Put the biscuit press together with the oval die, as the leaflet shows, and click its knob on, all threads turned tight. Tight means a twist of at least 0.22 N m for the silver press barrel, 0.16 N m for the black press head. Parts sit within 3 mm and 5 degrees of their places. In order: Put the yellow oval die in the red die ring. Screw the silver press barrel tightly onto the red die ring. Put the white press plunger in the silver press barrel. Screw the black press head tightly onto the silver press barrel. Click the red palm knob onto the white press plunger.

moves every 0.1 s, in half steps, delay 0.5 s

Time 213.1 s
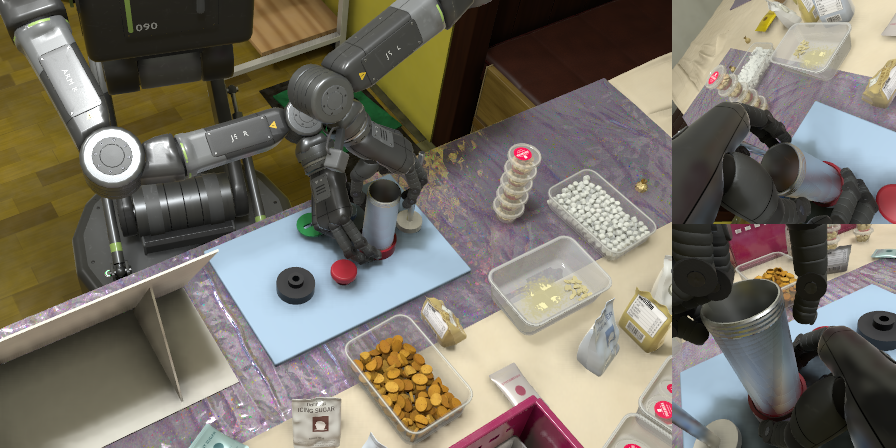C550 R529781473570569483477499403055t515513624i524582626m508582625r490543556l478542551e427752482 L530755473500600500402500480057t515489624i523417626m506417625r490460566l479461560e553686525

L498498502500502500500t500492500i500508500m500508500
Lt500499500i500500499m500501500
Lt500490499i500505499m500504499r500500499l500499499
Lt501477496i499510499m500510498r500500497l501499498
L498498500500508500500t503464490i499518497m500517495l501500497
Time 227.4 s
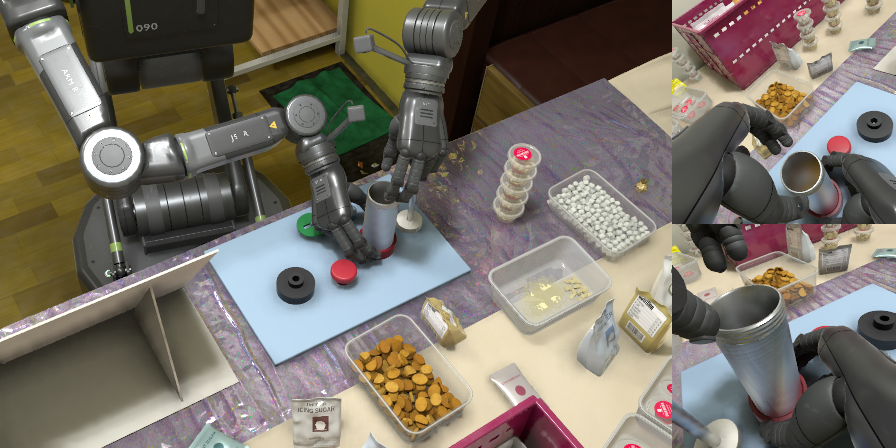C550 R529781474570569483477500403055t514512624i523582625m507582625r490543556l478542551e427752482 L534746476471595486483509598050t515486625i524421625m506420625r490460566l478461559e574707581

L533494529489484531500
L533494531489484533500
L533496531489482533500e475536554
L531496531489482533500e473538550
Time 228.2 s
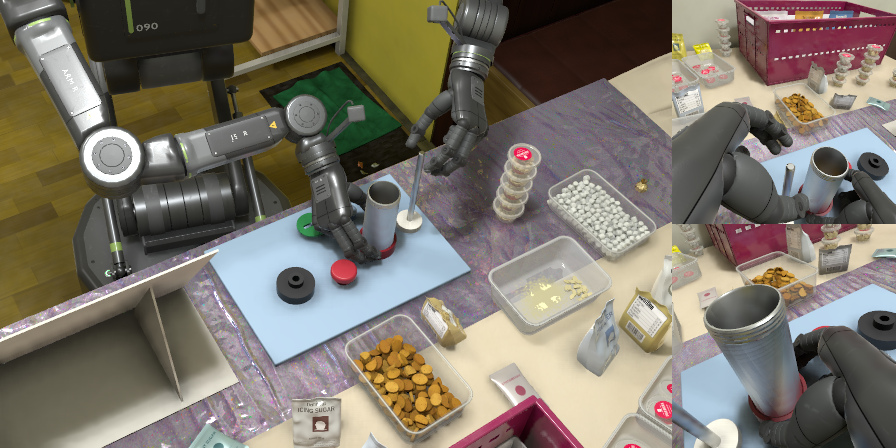C550 R529781474570569483477499403055t514512624i523582625m507582625r490543556l478542551e427752482 L547744487439569462455510589050t515486625i524421625m506420625r490460566l478461559e568721606

L500502504491488525500
L492504497494492518500
L492502497
L496500500500498502500
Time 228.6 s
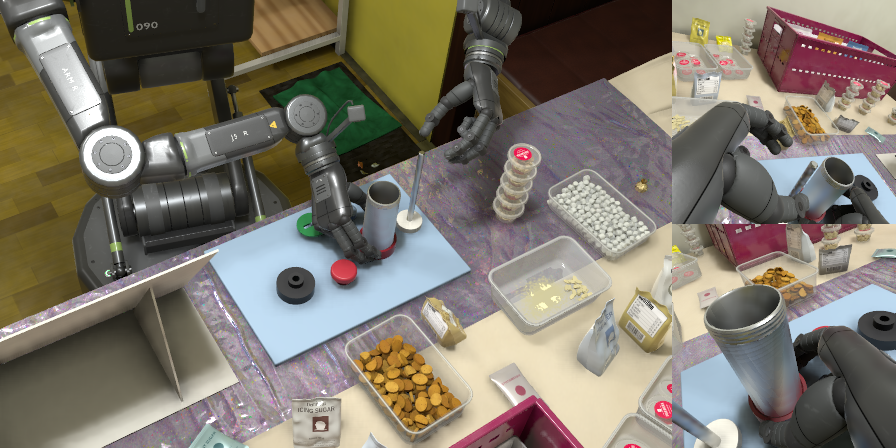C550 R529781474570569483477499403055t514512624i523582625m508582625r490543556l478542551e427752482 L554743493430548448442504581050t515486625i524421625m506420625r490460566l478461559e562729615

hold
hold
L483506488t500499500i500501500m500501500
L468512479t500495500i500505500m500505500
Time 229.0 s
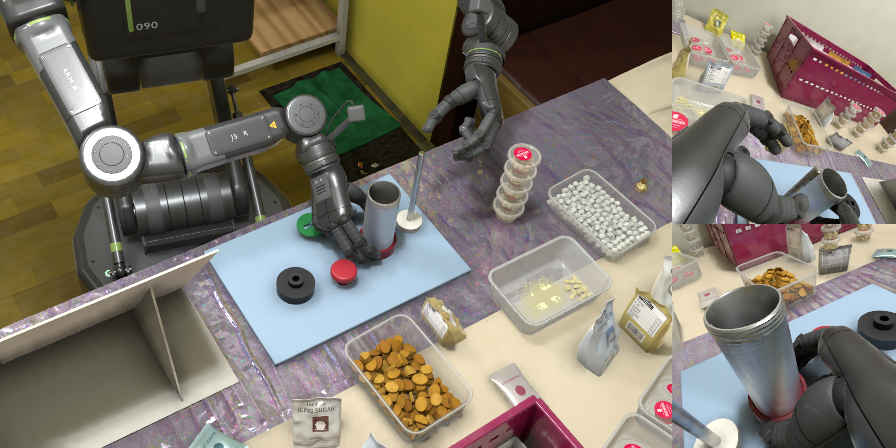C550 R529781474570569483477499403055t514512624i523582625m507582625r490543556l478542551e427752482 L554743492428536441437500577050t515486625i524421625m506420625r490460566l478461559e560731617

L462516474
L470512477t500495500i500505500m500505500
L476508481t500496500i500505500m500505500
L481506486t500496500i500505500m500505500
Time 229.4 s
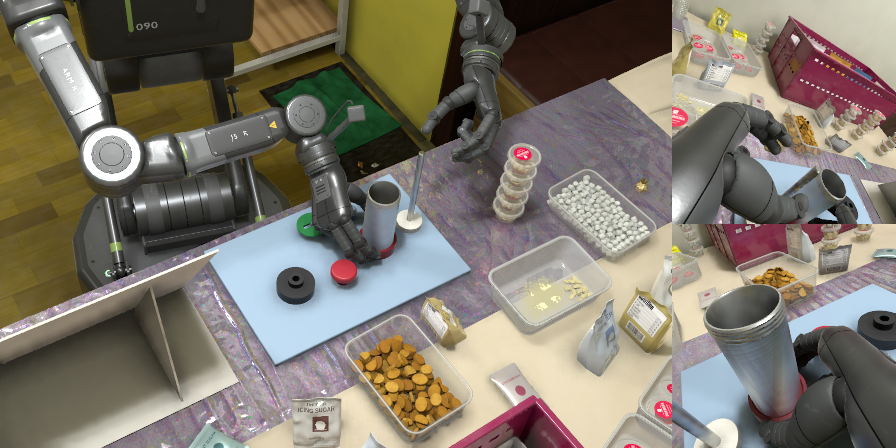C550 R529781474570569483477499403055t514512624i523582625m507582625r490543556l478542551e427752482 L553743492428536441436500577050t515486625i524421625m506420625r490460566l478461559e561730616

L489502493i500502500m500501500
L494500497t501486497i499507499m500506498r500499498l501499499
Lt500497500i500502500m500502500r500499500l501500500
Lt500501500i500499500m500501500r500500501
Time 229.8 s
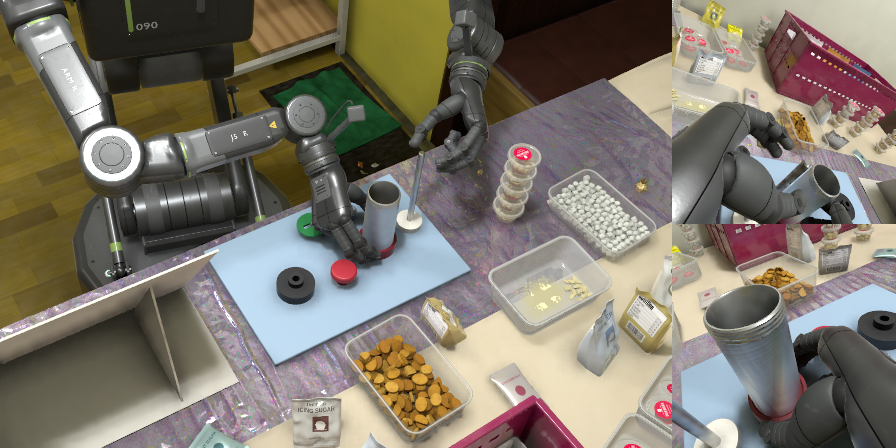C550 R529781474570569483477499403055t514512624i523582625m507582625r490543556l478542551e427752482 L547747487428536441437500577039t515480625i524427625m506427625r490460566l478461559e564725612

Rt503534492 Li500497500m500498501l500500501
Lt500497500i500505500m500504500
Lt500496500i500505500
Lt500495500
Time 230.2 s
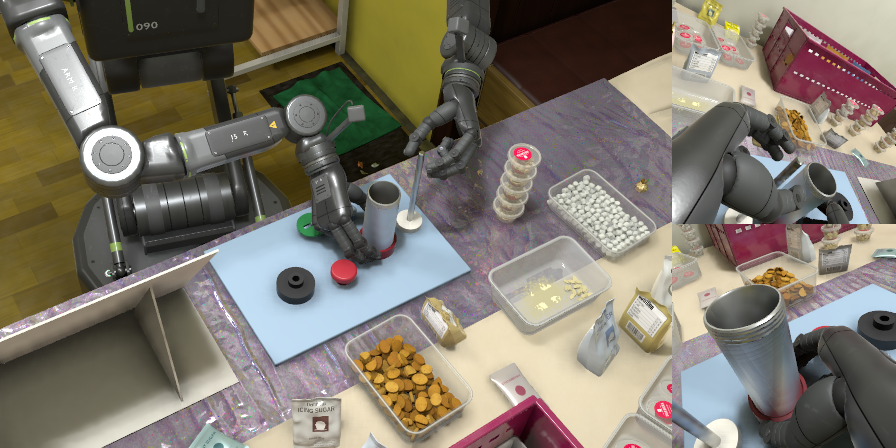C550 R529781474570569483477499403055t514512624i523582625m507582625r490543556l478542551e427752482 L545747486428536441437500577025t516472624i523432625m506431624r490460565l479461559e565724611

Lt499496500i500505500m500504500
Lt499496500m500504500
Li500505500m500504500
Lt500496500i500505500m500504500
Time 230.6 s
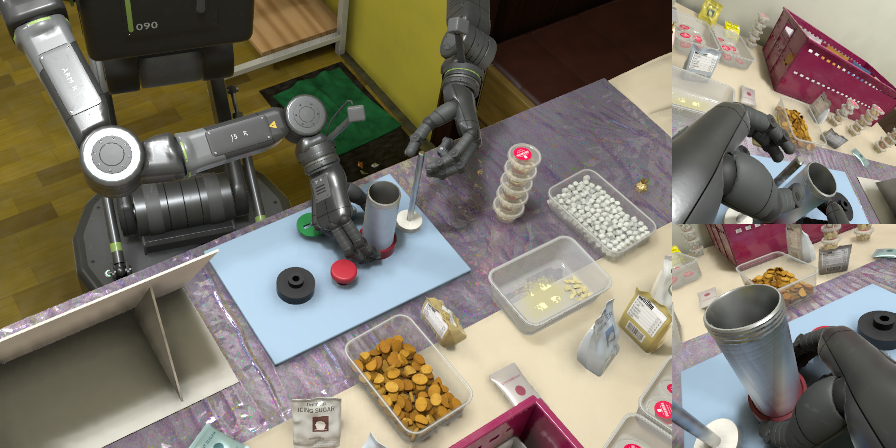C550 R529781474570569483477499403055t515512624i523582625m508582625r490543556l478542551e427752482 L545747486428536441437500577026t515474624i523433625m506433625r490460566l479461560e565724611

Lt500496500i500505500m500504500
Lt500496500i500505500m500504500
Lt500496500i500506500m500504500
Lt500501500i500500499m500504500
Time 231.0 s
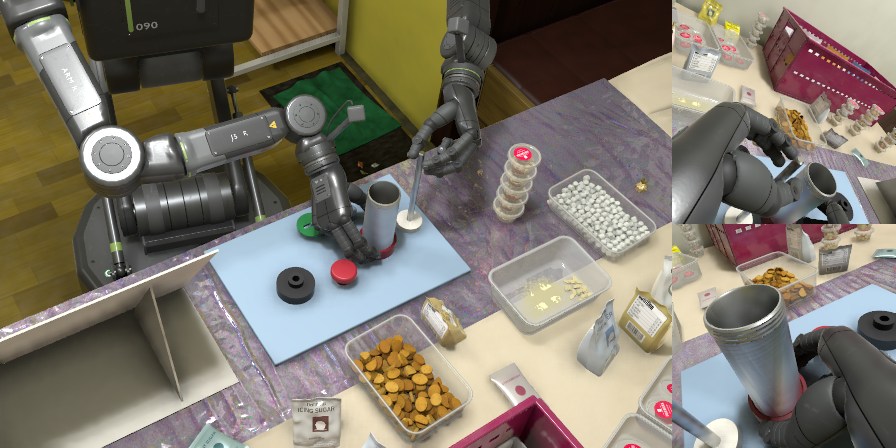C550 R529781474570569483478499403055t515512624i523582625m508582625r490543556l478542551e427752482 L546747486428536441437500577014t515468624i524439625m506439625r490460566l479461560e565724611

Lm500505500
Lt500496499i499504499m500500499
Lt501489497i499507499m500501498r500500499l500500499
L500490502t501484495i499509498m500503497r500500497l500500497
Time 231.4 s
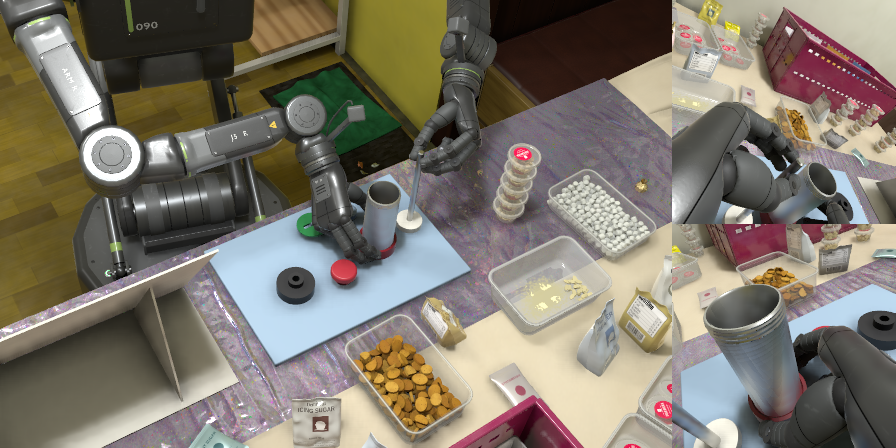C550 R529781474570569483478499403055t515512624i523582625m508582625r490543556l478542551e427752482 L546747486428536441437500577007t515465625i524443626m506443625r490460566l479461560e565724611

L505478507500500498500t502483495i498510497m500506498l501500497
L515460495502500496500t502485495i497510496r500500497
L519444470505500494500m499506497r500500497l501499497e517486470
L521434446507500493500
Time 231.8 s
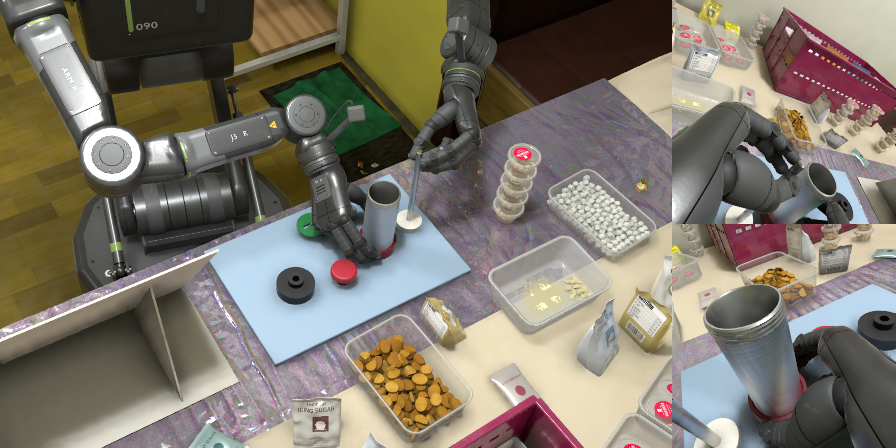C550 R529781474570569483478499403055t515512624i523582625m508582625r490543556l478542551e427752482 L546747486428536441437500577006t515466625i524445626m506445625r490460566l479461560e565724611

L523432434505500492500t504486495i498510496r500500497
L521432432505500492500r500499497l500500498
L521432432505500492500
L519432434505500492500r500499497l500500498
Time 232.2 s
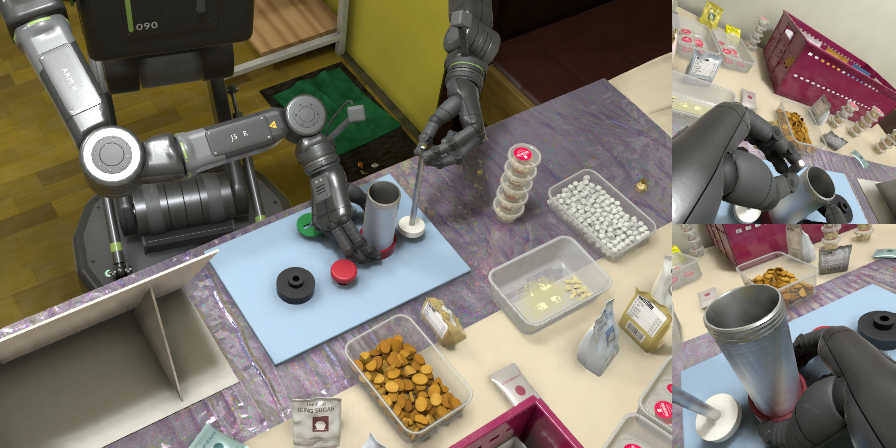C550 R529781474570569483478499403055t515512624i523582625m508582625r490543556l478542551e427752482 L548742486429538441436500577003t514463624i524445626m507445625r490460563l479461557e566723609

L513430435505500492500
L491432449507498491500
L459436472509498489500t504486496m500505498r500499499l500499499e502462458
L432448499507498489500e498472480
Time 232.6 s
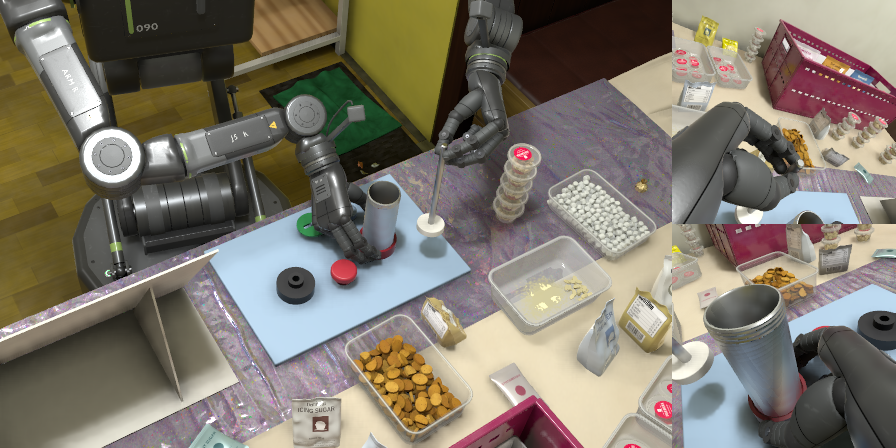C550 R529781474570569483478499403055t515512624i523582625m508582625r490543556l478542551e427752481 L554728471431545444437500578003t514463624i524445626m506445624r490459559l479460553e572715595

L417464524505500490500e498484500
L414480538507500493500i497511496r499499499l500499499
L413484542507500495500
L422492536505500494500
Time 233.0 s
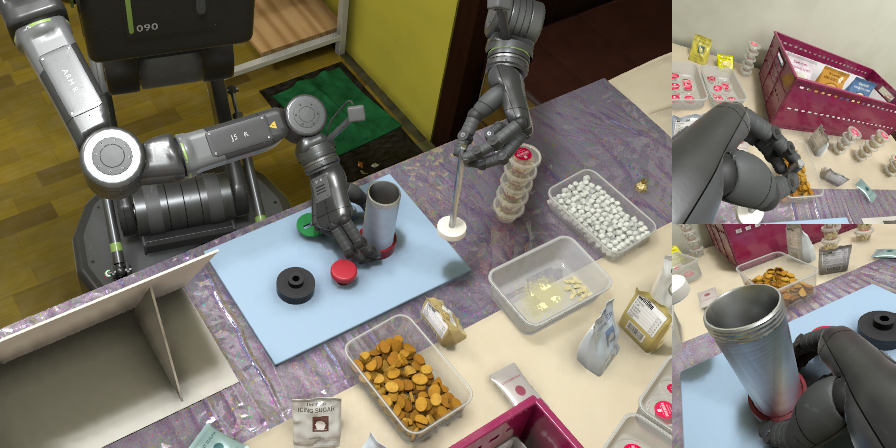C550 R529782474570569483477499403055t515512624i523582625m508582625r490543556l478542551e427752482 L554717461433551446437500577003t514463624i524445626m506445624r490459557l479460552e574707582

L437504528505500494500
L460512518505500494500
hold
Lt505486495r500499500
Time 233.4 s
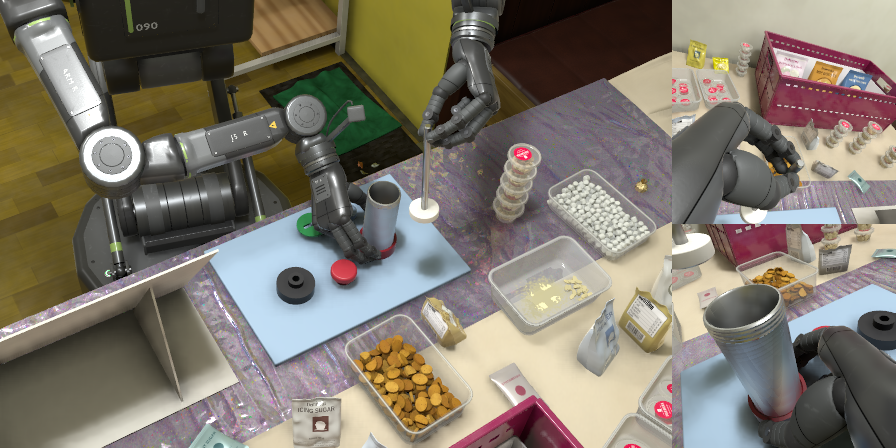C550 R529782474570569483478499403055t515512624i524582625m508582625r490543556l478542551e427752482 L538710465437557448436500577003t514463624i524445626m506445625r490458556l478458551e574705582

hold
hold
L500502504510500503500
L502506504518498504500
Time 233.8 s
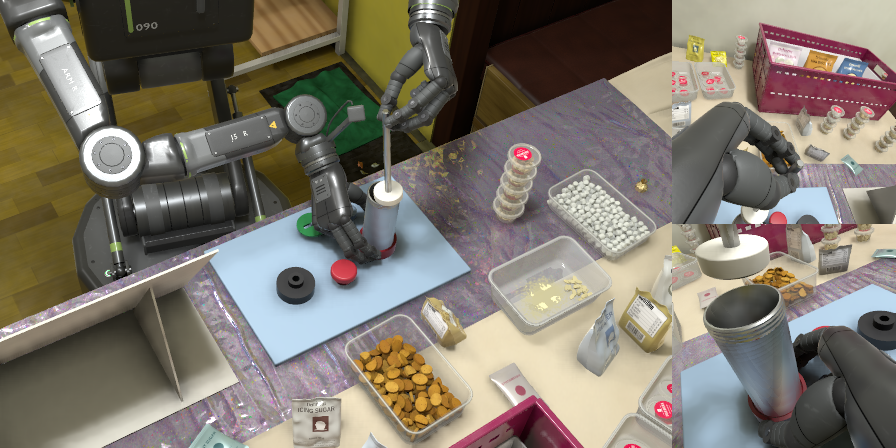C550 R529782474570569483478499403055t515512624i524582625m508582625r490543556l478542551e427752482 L527712470439561449436500577003t514464624i524446626m506446625r489458556l478458551e574704582

L502508504516498502500
L500510502
L498512502504500500500
L498516502
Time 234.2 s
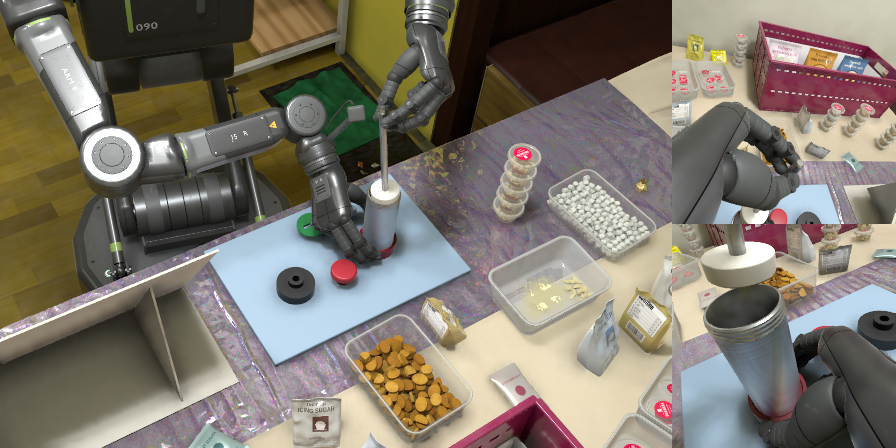C550 R529782474570569483478499403055t515512624i524582625m508582625r490543556l478542551e427752482 L527712470439561450436499577003t514464624i524446626m506446624r490457556l478458551e574704582

L498518502500500502500
L502524504496500504500
L509536509493500507500
L515548516491500511500
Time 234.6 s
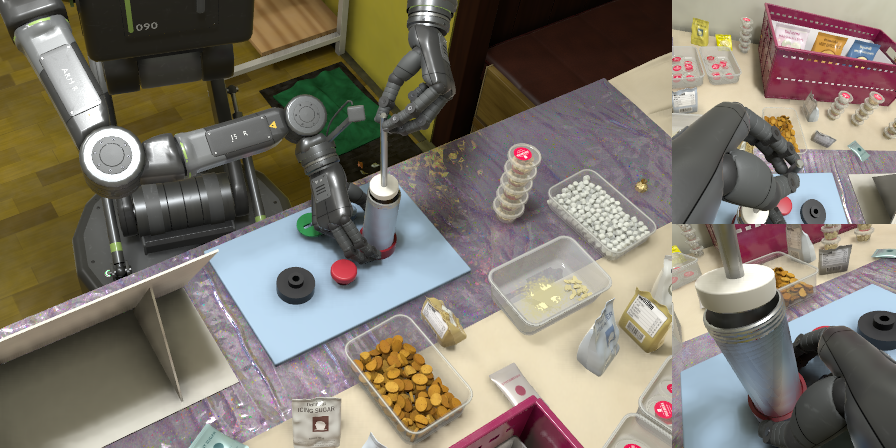C550 R529782474570569483478499403055t515512624i524582625m508582625r490543556l478542551e427752482 L528714471438564455435492576003t514464624i524446626m506446624r490457556l478458551e574703580

L516554518489500513500
L515554516489500513500t506486496i498512495
L511558511493500509500
L505560507
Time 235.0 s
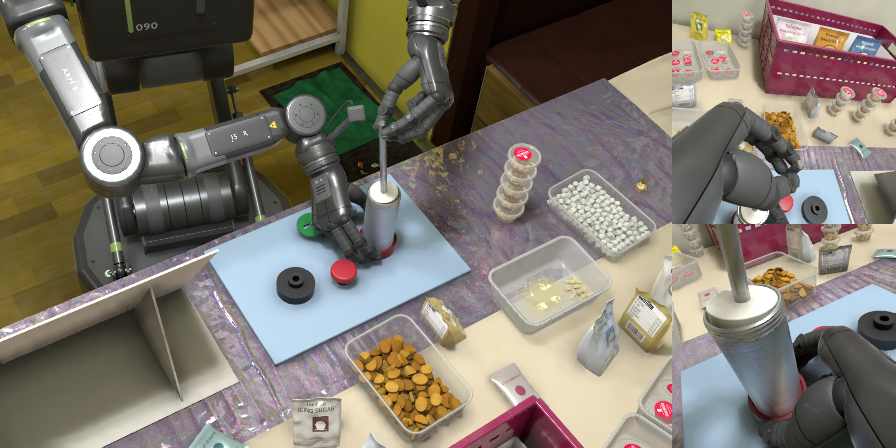C550 R529782474570569483478499403055t515512624i524582625m508582625r490543556l478542551e427752482 L529720472436562454436491576003t514464624i523446626m506446624r490457556l478458551e574706583

L500560504
L498554502
L498542502
L498528502
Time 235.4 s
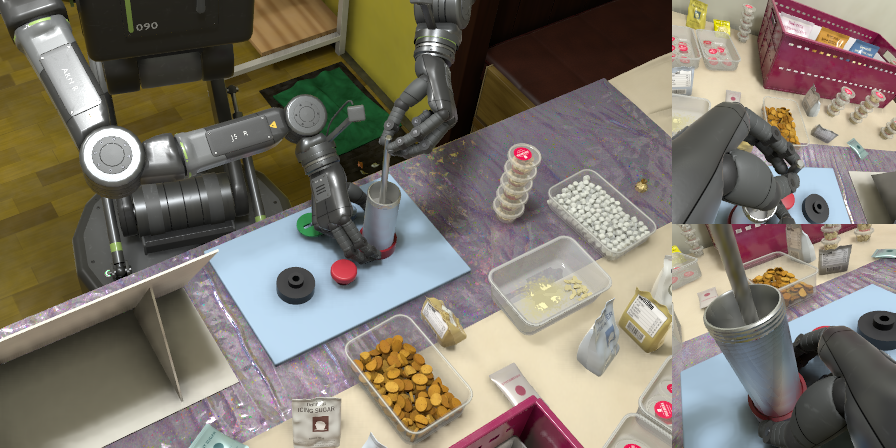C550 R529782474570569483477499403055t515512624i524582625m508582625r490543556l478542551e427752482 L532731474432553450437491577003t515464625i525446626m506446624r490457556l478458551e573713592

hold
L498502500
hold
hold
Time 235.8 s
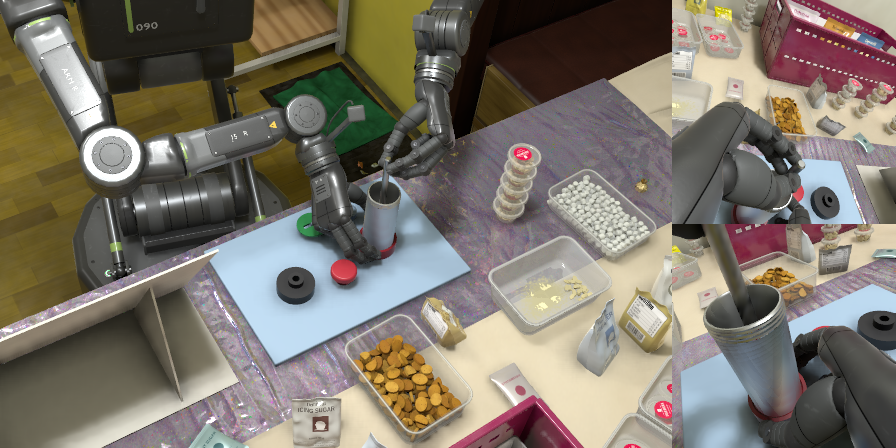C550 R529782474570569483477499403055t515512624i524582625m508582625r490543556l478542551e427752482 L532742475431553450437491577003t515464625i525447626m506446624r490457556l478458551e573714593

hold
L498498502498502500500t503493498i498506498m500502499
Lt501500500i500501500m500501500
L498498500t500501500i500499500m500499500
Lt500502500i500499500m500498500
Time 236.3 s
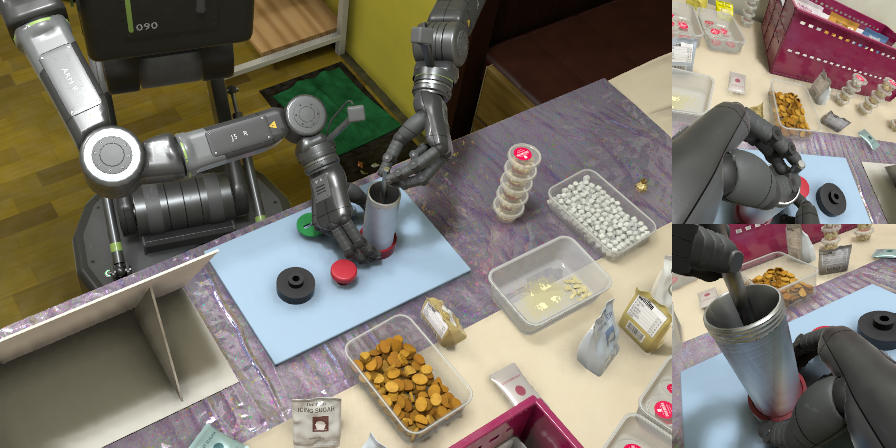C550 R529782474570569483477499403055t515512624i524582625m508582625r490543556l478542551e427752482 L532745475431553450437491577003t515464625i525447626m506446624r490457556l478458551e573714592

Lt500502500i500498500m500497500
Lt500502500i500497500m500496500
Lt500507499i499490499m500491500r500502503l500501503
Lt500508500i499487500m500489501r500501503
Lt500506500i499491500r500502507l501502506
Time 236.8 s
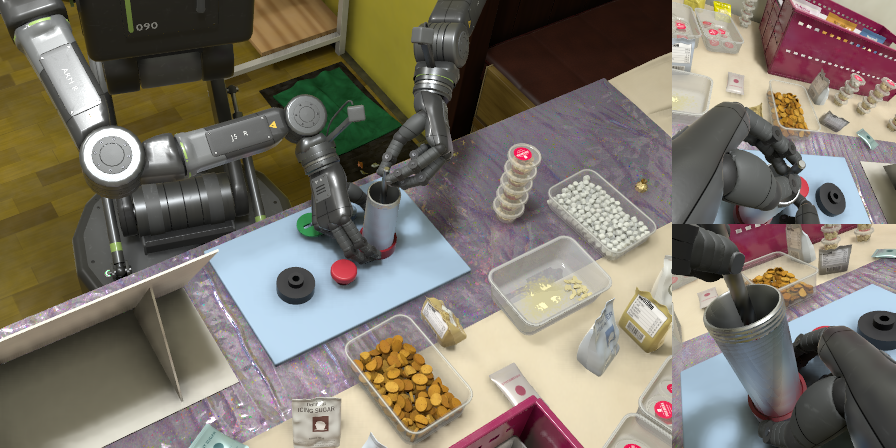C550 R529782474570569483477499403055t515512624i524582625m508582625r490543556l478542551e427752482 L532745474431552450437491578006t515466625i525445626m506446624r490457556l478458551e573714592

Li499496500l500501504
Lr500500504l500500503
L505490507504498496500t500502500i500497500m500497500r500500502l500500502
L520474516513492491500t500508500i500491500m500491500r500500502
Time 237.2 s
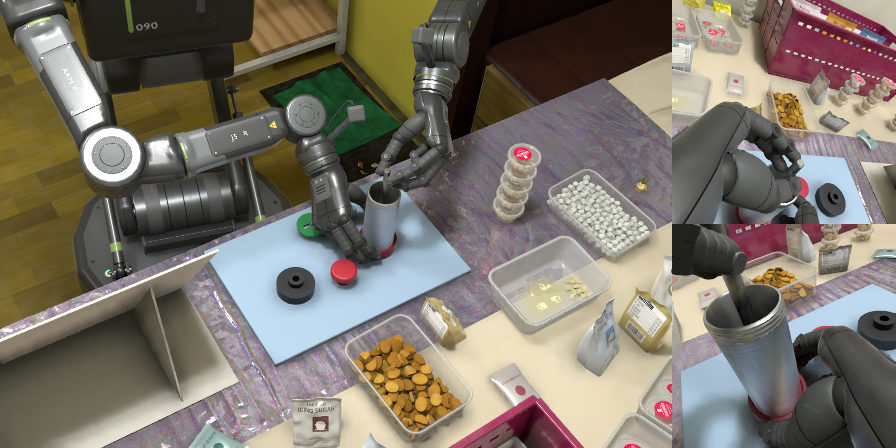C550 R529782474570569483477499403055t515512624i524582625m508582625r490543556l478542551e427752482 L532745474431552450437491578017t515471625i525439626m506439624r490458558l478459552e573714592

L517462508520488484500t500513500i500486500m500486500
L496460481524486480500t500517500i500484500m500483500l501500501
Re502500500 L469464449526484477500t501518500i500483500m500483500r500501501e515434393
L453470429528482477500e504408360
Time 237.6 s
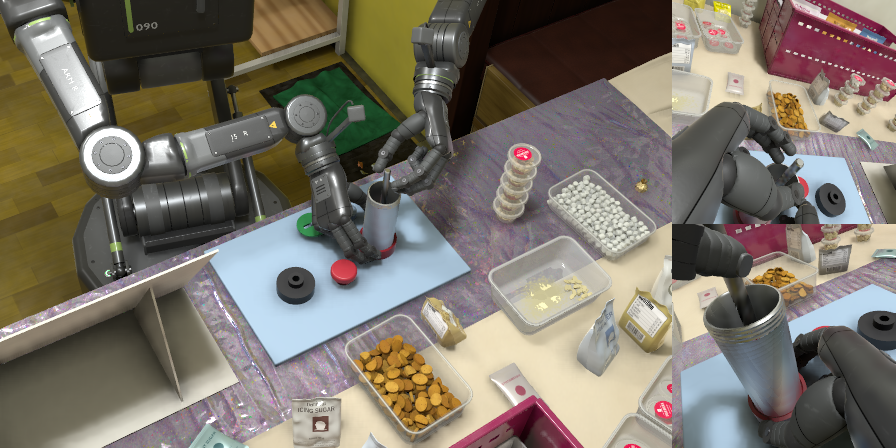C550 R529782474570569483477499403055t515512624i524582625m508582625r490543556l478542551e427752482 L532745474431553450437491577028t515475625i524432626m506432625r490459563l478460557e573714593

L445478426528482477500t500507499l500501501
L440494432528482477500
L437512443528482477500m500499500
L438532458526482477500
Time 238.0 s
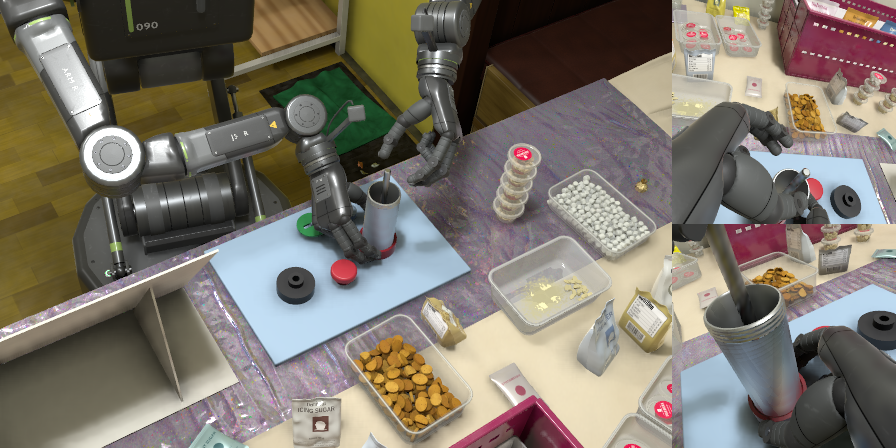C550 R529782474570569483477499403055t515512624i524582625m508582625r490543556l478542551e427752482 L535739474441566453430488570058t514489625i524416626m506416625r490459565l478460558e574709583

L437548468526482477500e431454370
L436562476528482477500e424468376
L436570481528482477500e417482381
L435576485528482479500e409500384
